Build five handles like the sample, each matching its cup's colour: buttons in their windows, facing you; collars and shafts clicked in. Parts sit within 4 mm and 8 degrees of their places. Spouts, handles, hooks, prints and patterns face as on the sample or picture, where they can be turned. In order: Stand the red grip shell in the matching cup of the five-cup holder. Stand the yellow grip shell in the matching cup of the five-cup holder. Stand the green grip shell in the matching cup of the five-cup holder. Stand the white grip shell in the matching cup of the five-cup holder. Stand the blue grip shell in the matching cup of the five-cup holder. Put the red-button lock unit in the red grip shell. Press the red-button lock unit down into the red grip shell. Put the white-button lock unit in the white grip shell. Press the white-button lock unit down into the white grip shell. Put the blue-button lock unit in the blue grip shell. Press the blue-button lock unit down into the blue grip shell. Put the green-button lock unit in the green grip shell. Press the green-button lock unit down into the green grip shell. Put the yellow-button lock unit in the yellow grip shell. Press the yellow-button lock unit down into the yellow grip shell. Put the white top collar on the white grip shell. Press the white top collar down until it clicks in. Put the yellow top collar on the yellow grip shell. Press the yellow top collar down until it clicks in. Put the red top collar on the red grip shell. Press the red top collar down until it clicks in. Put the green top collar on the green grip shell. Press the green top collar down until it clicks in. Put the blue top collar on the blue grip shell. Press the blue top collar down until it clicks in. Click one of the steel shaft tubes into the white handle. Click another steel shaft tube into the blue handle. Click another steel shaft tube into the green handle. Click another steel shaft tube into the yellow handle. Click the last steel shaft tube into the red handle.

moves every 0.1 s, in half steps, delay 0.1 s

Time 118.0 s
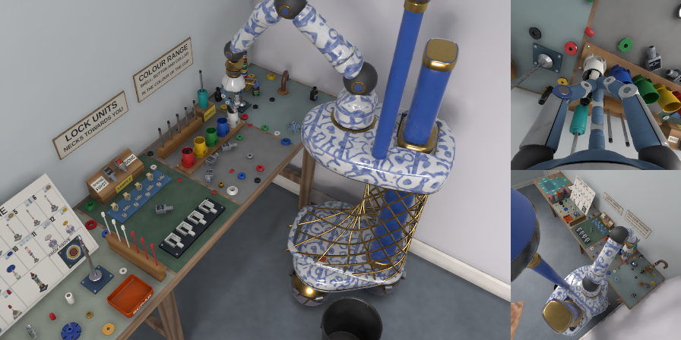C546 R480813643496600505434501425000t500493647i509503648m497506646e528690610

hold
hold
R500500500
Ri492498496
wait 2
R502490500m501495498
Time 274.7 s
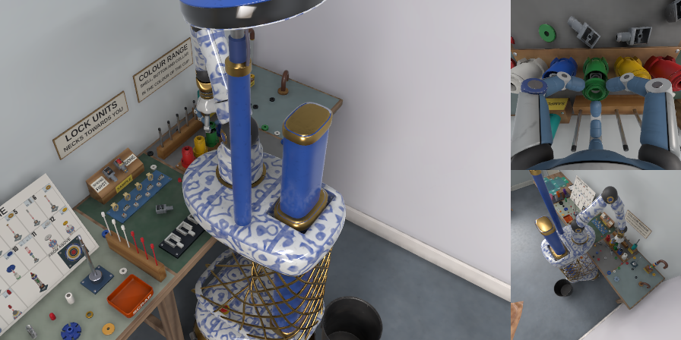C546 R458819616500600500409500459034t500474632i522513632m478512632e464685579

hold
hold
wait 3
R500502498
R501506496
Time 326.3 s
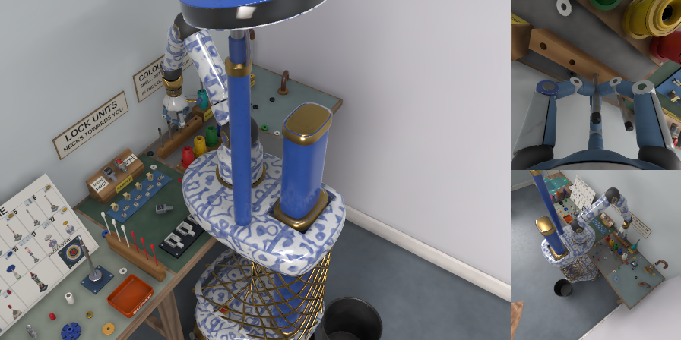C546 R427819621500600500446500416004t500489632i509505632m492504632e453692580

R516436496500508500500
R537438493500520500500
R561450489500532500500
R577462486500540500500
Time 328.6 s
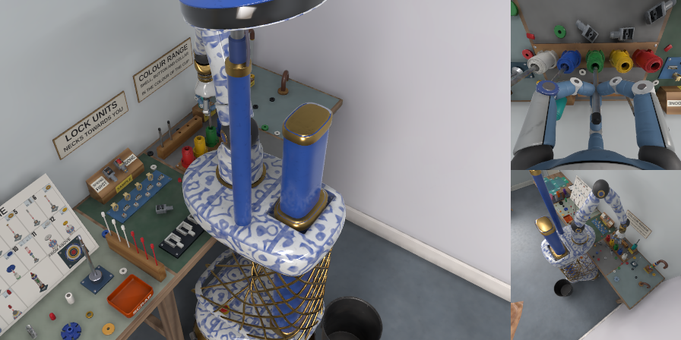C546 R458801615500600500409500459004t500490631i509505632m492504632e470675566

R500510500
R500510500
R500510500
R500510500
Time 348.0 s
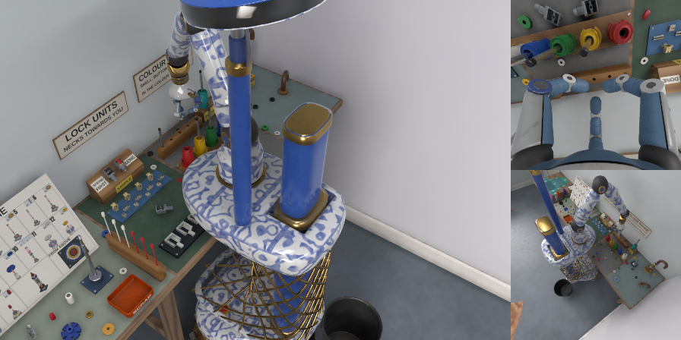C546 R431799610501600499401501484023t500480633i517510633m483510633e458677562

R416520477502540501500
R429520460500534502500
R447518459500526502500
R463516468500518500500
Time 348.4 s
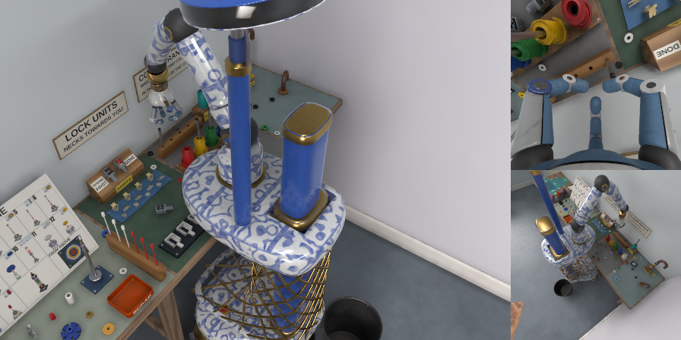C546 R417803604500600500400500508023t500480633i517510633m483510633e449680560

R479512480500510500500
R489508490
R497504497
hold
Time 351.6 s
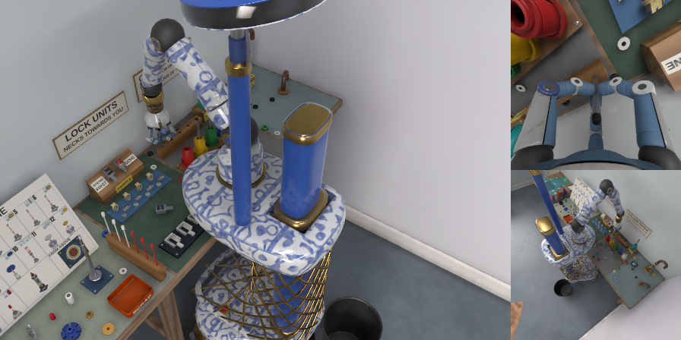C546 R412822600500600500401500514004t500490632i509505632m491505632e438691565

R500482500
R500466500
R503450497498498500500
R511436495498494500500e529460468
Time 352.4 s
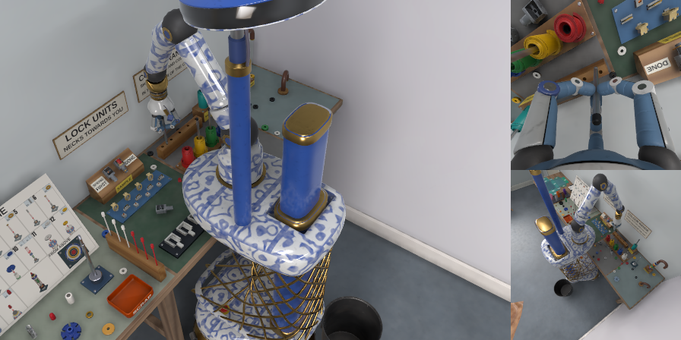C546 R421803595499600500400499494004t500490632i509505632m491505632e453677556

R566472466500458498500
R560478469500462498500
R549486474500468498500
R537494481500476498500
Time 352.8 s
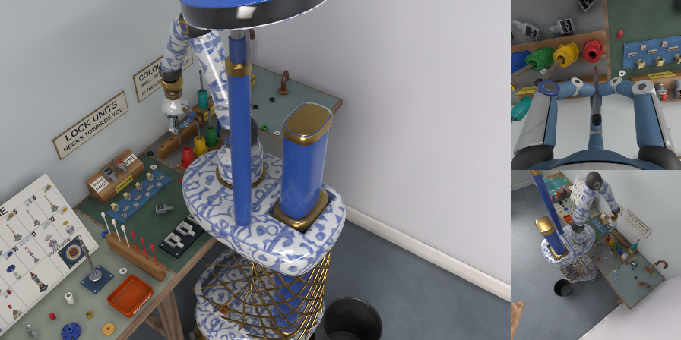C546 R433799589499600500405500468004t500491632i509505632m491505632e462671552

R522500489500484498500t500507495i490494492m510494492
R511504495t500505496i492496494m508495494
hold
hold
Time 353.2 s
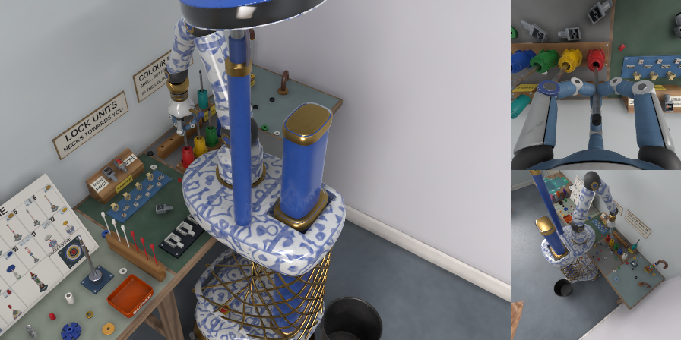C546 R437799587500600500409500459004t500490632i509505632m491505632e466669550

hold
R500500500
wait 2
R500502500t500509494i489493491m512493490
R500504502t500510493i487492489m514491488
R500506502i486492489
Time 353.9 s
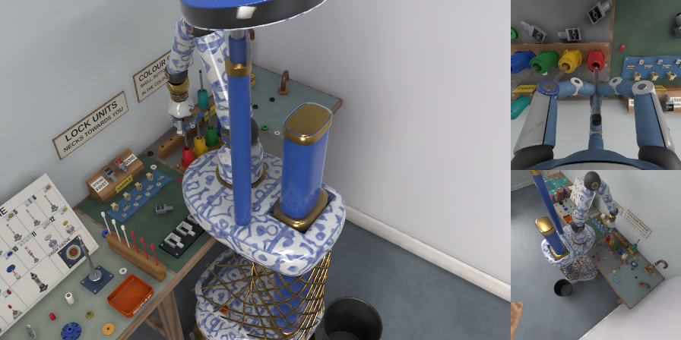C546 R437799587500600500409500460004t500490632i509505632m492505632e465670550

R500508500
R500510500
R500512500
R500512500
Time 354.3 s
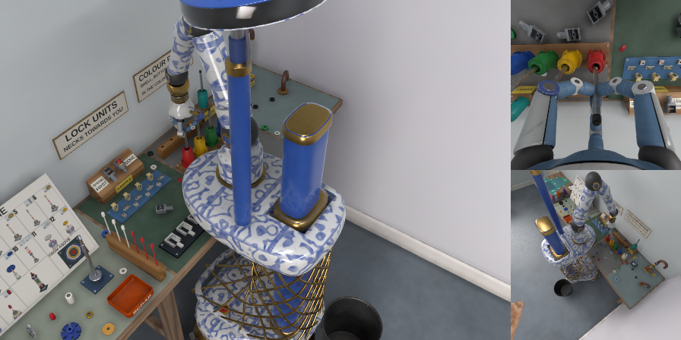C546 R437801587500600500409500460004t500490632i509505632m491505632e464670552

R500510500
R500510500
R500510500
R500510500
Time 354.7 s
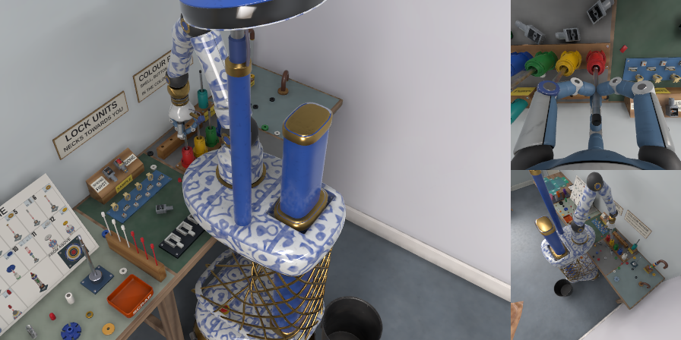C546 R437804587500600500409500460004t500490632i509505632m491505632e463671553

R500510500
R500510500
R500510500
R500510500
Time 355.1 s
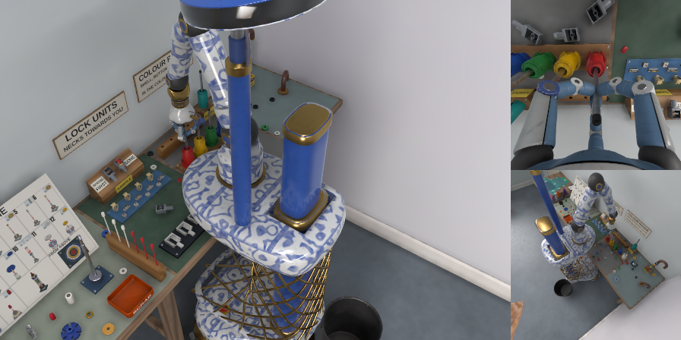C546 R437806587500600500409500459004t500490632i509505632m491505632e461672555

R500510502
R500510502
R500512500
R500512500
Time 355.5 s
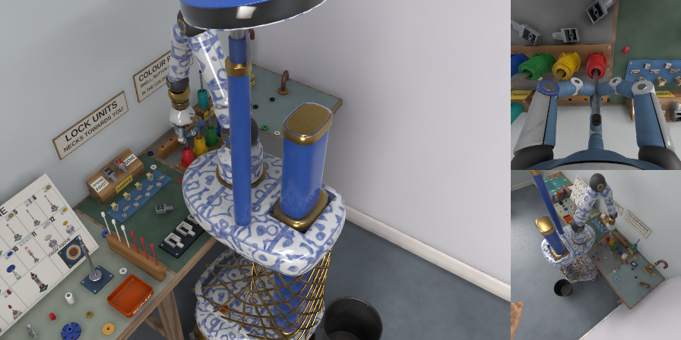C546 R437809587500600500409500460004t500490632i509505632m491505632e459674557

R500510500
R500510500
R500510500
R500510500
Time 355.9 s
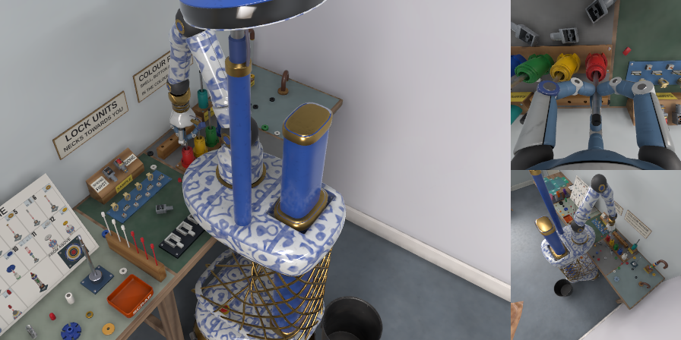C546 R437811587500600500409500460004t500490632i509505632m491505632e458675558

R500512500t500512492i484491487m516490486
R500516500t500513490i483490484m518489484
R500520500t500515489i481489482m520488481
R500524500i481489483
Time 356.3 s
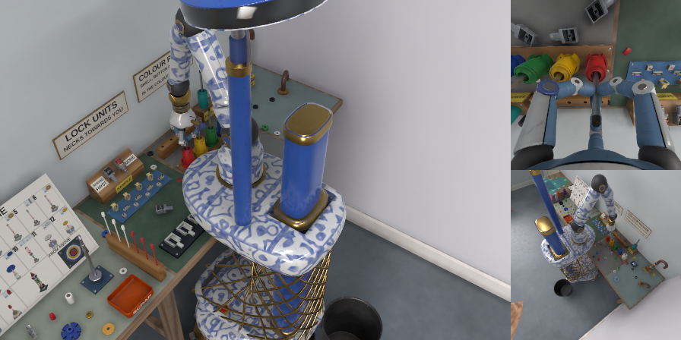C546 R437811587500600500409500460004t500490631i509505631m491505631e458675559

R500528500m520488483
R500530500m520488483
R498500500
hold
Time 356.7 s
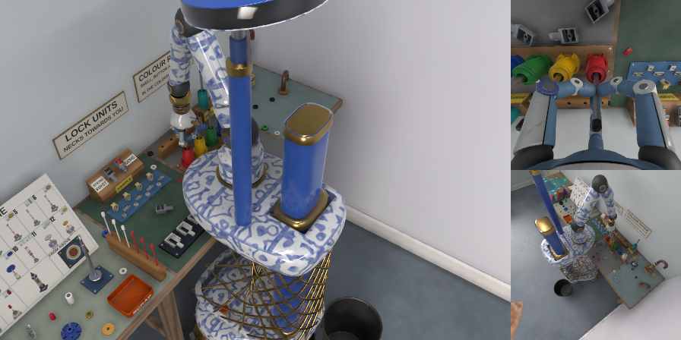C546 R437812587500600500409500460004t500491631i510505631m491505631e458676559

hold
hold
hold
hold
R500492500
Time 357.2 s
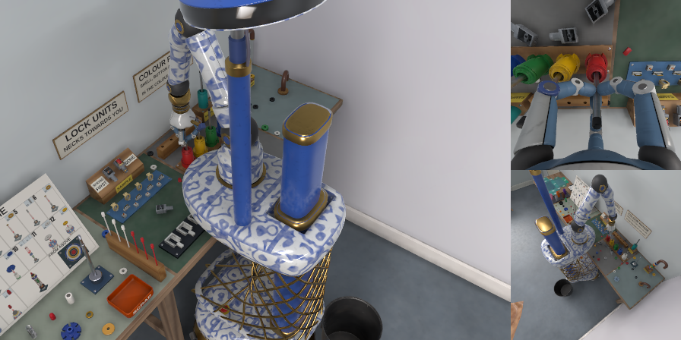C546 R437812587500600500409500460004t500491631i510505632m491505632e458676559

R500486500
Rt500511492i484491486m517490486
R502496500t500510493i485492488m515491487
R500498500
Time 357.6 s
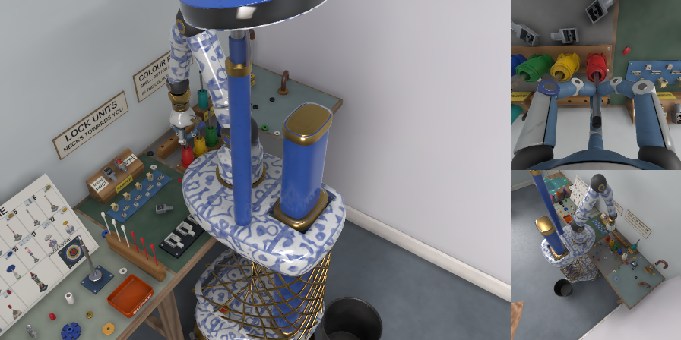C546 R437810587500600500409500460004t500491631i510505632m491505632e459675558

hold
hold
R500500500
hold
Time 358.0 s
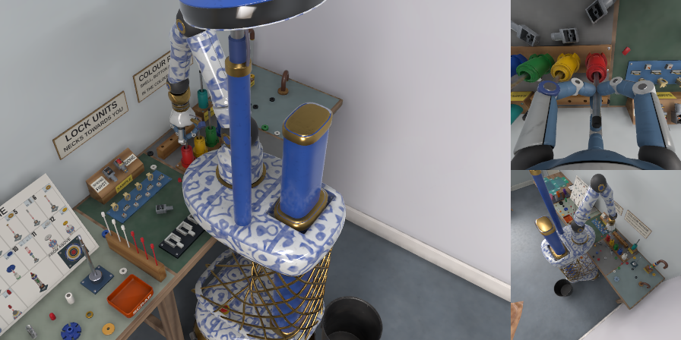C546 R437810587500600500409500460004t500491631i510505632m491505632e459674558

hold
hold
R500508500
R500516500
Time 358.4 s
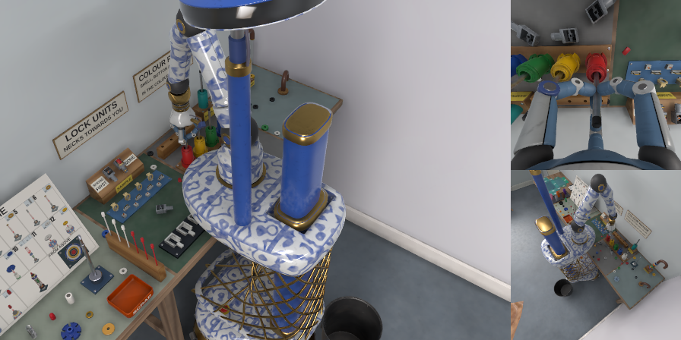C546 R437810587500600500409500460004t500491631i510505632m491505632e459675558

R500512500
hold
Rt500511492i484490486m517491486
Rt500513490i482489483m519490483
Rt500510492i485491487m515491487
R500500500t500504497i494497496m506497496
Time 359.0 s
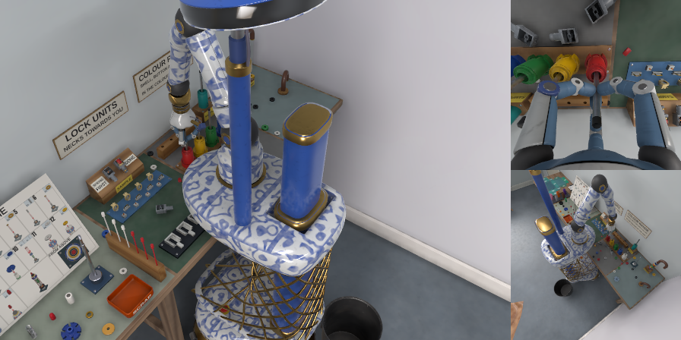C546 R437811587500600500409500460004t500491631i510505632m491505632e458675559

R500498500t500499500i500500501m500500501
R500496502t500499500i501501500m499501500
Rt500498500i502501500m498501500
R500500500t500498499i502501499m498501499
Rt500494500i505503499m495503499
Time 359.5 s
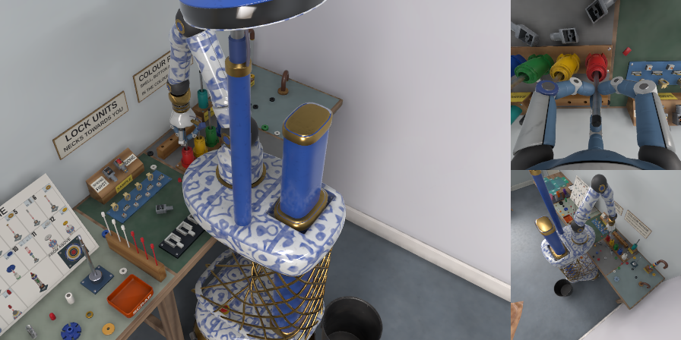C546 R437811587500600500409500460008t500489632i511506632m490506633e458675559

R500494500t500488501i509506500m490506500
R500482500500498500500t500486502i512507501m488507501
R500462500t500490501i509505501
R502442501
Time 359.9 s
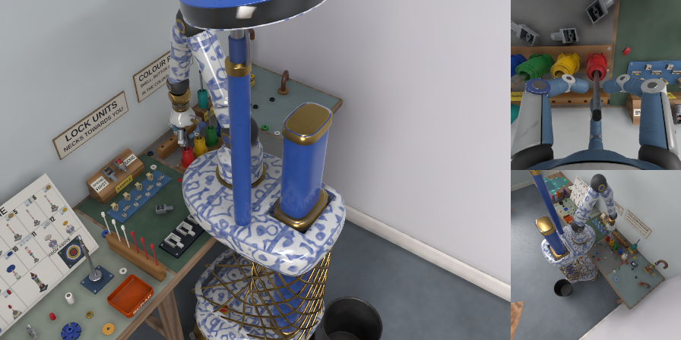C546 R437809587500600500409500459028t500477632i519511632m481511632e459674558

R512430505t500498500
R526430514498500500500
R550444527
R569460537
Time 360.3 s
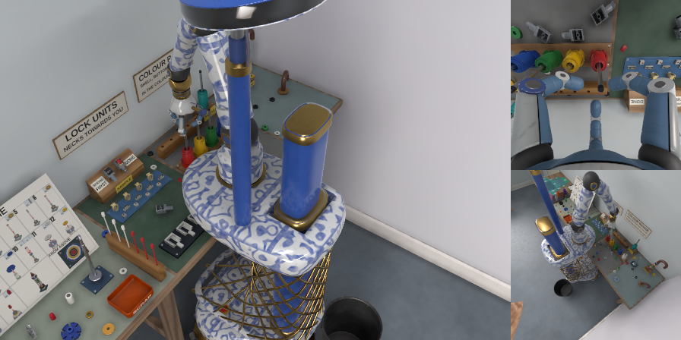C546 R440795588500600500409500459039t500472633i524514632m476514633e469668549

R575470540
R575472540
R569474537
R561476533
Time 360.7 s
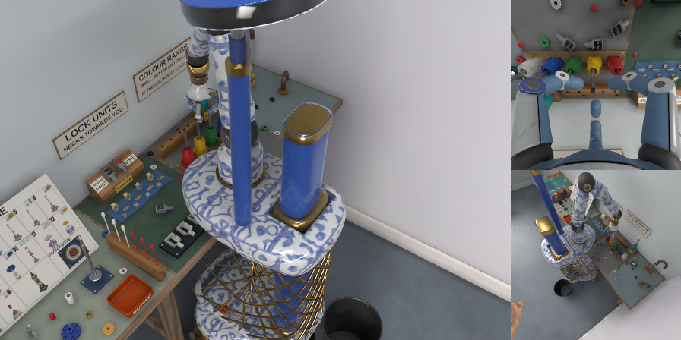C546 R458787598499600499409499459040t500472633i524514632m476514633e479666545

R547482526
R533488519
R519494512
R510496506
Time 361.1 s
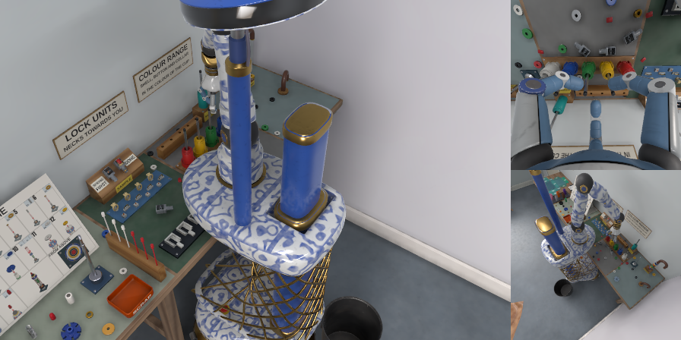C546 R466784602499600499409499459040t500472633i524514632m476514633e481665545

hold
hold
hold
hold
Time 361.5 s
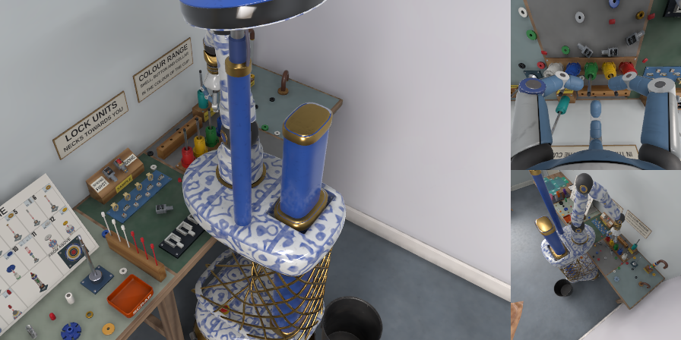C546 R468783603500600499409500459040t500472633i524514632m476514633e481665545

hold
hold
hold
hold
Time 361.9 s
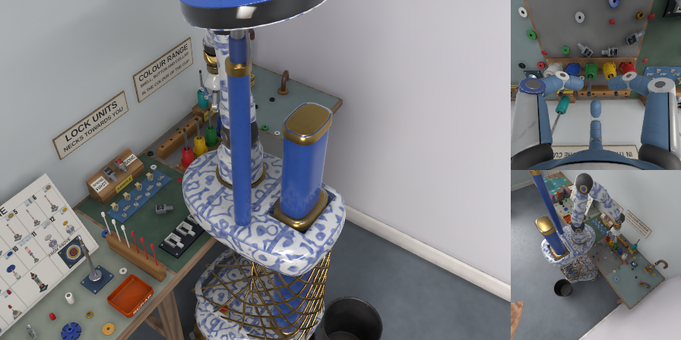C546 R468783603500600499409500459040t500472633i524514632m476514633e481665545

hold
hold
hold
hold
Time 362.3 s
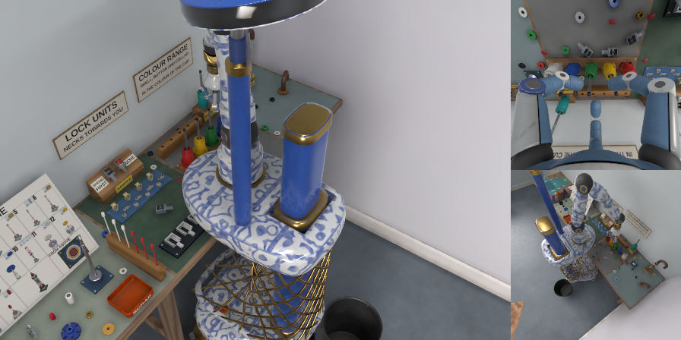C546 R468783603500600499409500459040t500472633i524514632m476514633e481665545

done
